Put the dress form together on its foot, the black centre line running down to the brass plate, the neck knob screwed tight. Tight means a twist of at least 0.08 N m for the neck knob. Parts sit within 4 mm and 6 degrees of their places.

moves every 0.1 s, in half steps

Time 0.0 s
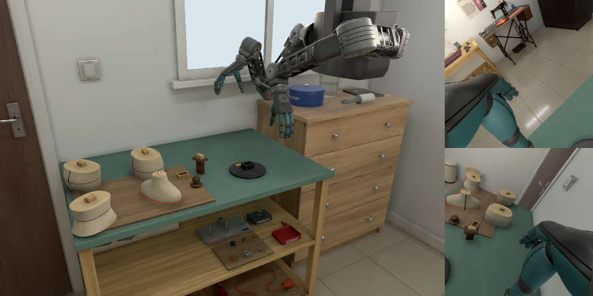C522 R510585628501600493402499478096t515488623i521606624m504606625r487607622e561599699 L553607554491599506476492597096t515512623i521394624m504394625r487393622e601521512

hold
Lm500502500
Li498500500m500519499r500511501
Li496500500m500544485r500542494
Li495500500m501556462r502564467
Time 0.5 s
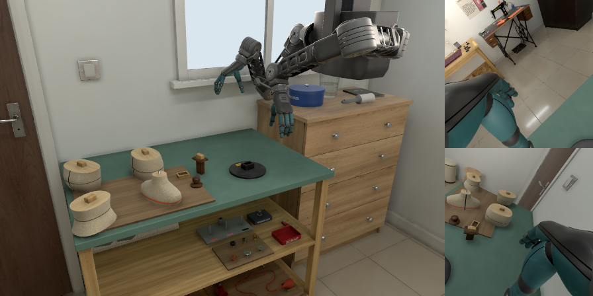C522 R510585628501600493402499478096t515488623i521606624m504606625r487607622e561599699 L553607554491599506476492597093t515512623i519394624m504415623r487409622e601521512

Lm502542456r503552448
Li498500500m502519468r503525455
Lr501503475
Lm501501494r500500492
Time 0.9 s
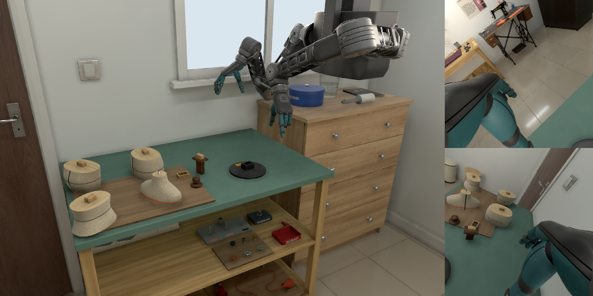C522 R510585628501600493402499478096t515488623i521606624m504606625r487607622e561599699 L553607554491599506476492597072t515512623i516395624m506457579r490460569e601521512

Lm500500495r500499496
R500498500 L500498500r500500498
R500490500e500490500 L500490500e500490500
R500480500e500480500 L500480500e500480500
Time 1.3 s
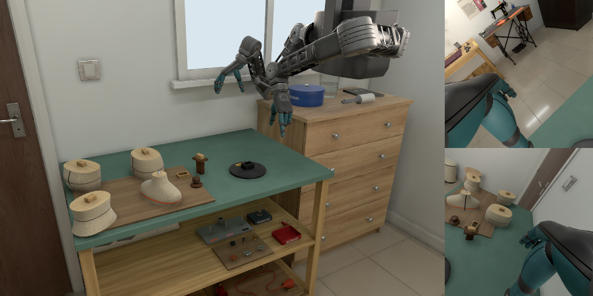C522 R510584629501600493402499478096t515488623i521606624m504606625r487607622e561598699 L553605554491599506476492597072t515512623i516395624m506456574r490460566e601520512

R500470500e502470500 L500470500e500470500
R500464500e500462500 L500464500e500462500
R500456500e496458499 L500456500e500456500
R500450500e493458494 L500450500e502456499
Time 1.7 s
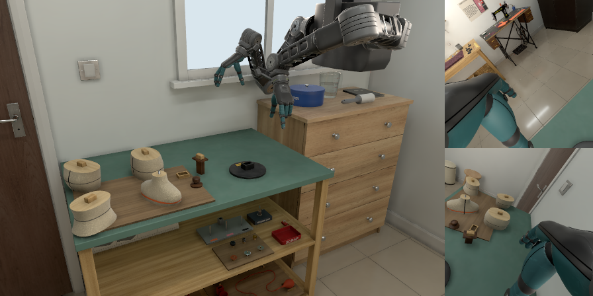C522 R510576629501600493402499478096t515488623i521606624m504606625r487607622e560590699 L553598554491599506476492597072t515512623i516395624m506457574r490460566e601512512

R500452500e495458495 L500452500e502458499
R500458500e498458500 L500458500e500460500
R500460500e500460500 L500460500e500460500
R500462500e502460500 L500462500e500460500
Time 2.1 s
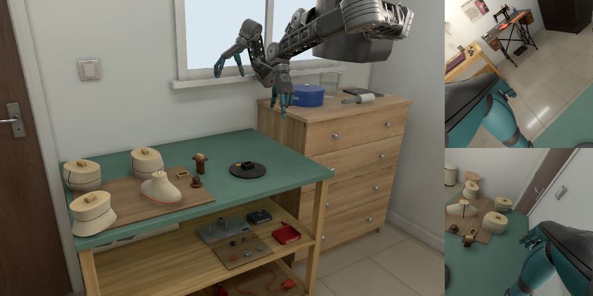C522 R510565629501600493402499478096t515488623i521606624m504606625r487607622e560581698 L553587554491599506476492597072t515512623i516395624m506457574r490460566e602503511

R500460500e502460500 L500460500e500460500
R500458500e500458500 L500458500e500460500
R500460500e500458500 L500460500e500458500
R500460500e500460500 L500460500e500458500
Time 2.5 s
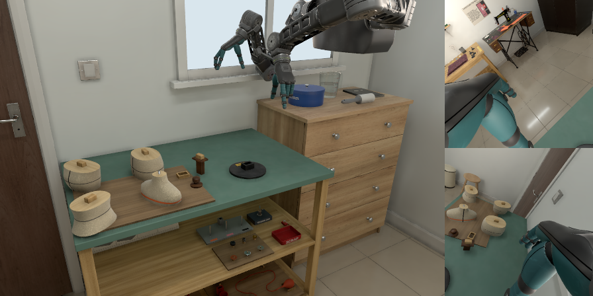C522 R510557629501600493402499478096t515488623i521606624m504606625r487607622e560572698 L553578554491599506476492597072t515512623i516395624m506457574r490460566e602494511

R500460500e500460500 L500460500e500460500
R500458500e500458500 L500458500e500460500
R500460500e502458500 L500462500e500460500
R500460500e502458500 L500460500e500458500
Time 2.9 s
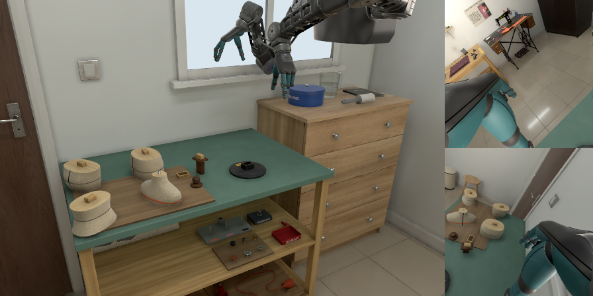C522 R510547629501600493402499478096t515488623i521606624m504606625r487607622e560563698 L553569554491599506476492597072t515512623i516395624m506457574r490460566e602485511

R500460500e500458500 L500460500e500458500
R500460500e500460500 L500458500e500458500
R500460500e500460500 L500460500e500460500
R500460500e500460500 L500460500e500460500
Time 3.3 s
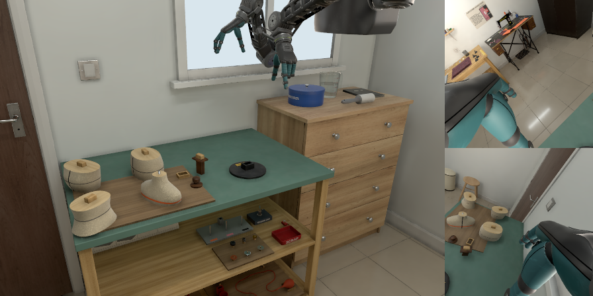C522 R510539629501600493402499478096t515488623i521606624m504606625r487607622e560554698 L553560554491599506476492597072t515512623i516395624m506457574r490460566e602476511

R500460500e500460500 L500460500e500460500
R500460500e498460500 L500460500e500460500
R500460500e500460500 L500460500e500462500
R500462500e502460500 L500462500e500462500
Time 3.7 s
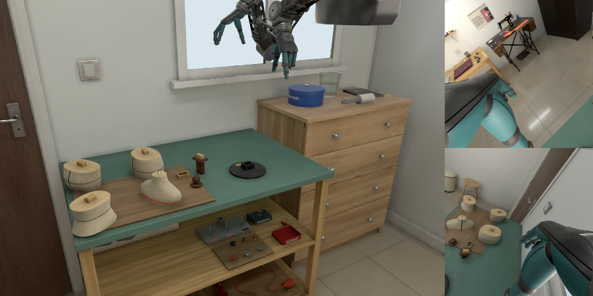C522 R510531629501600493402499478096t515488623i521606624m504606625r487607622e560546698 L553552554491599506476492597072t515512623i516395624m506457574r490460566e602467511

R500466500e505460503 L500468500e498462501
R500476500e509466506 L500476500e498468501
R500486500e505478503 L500484500e498482501
hold
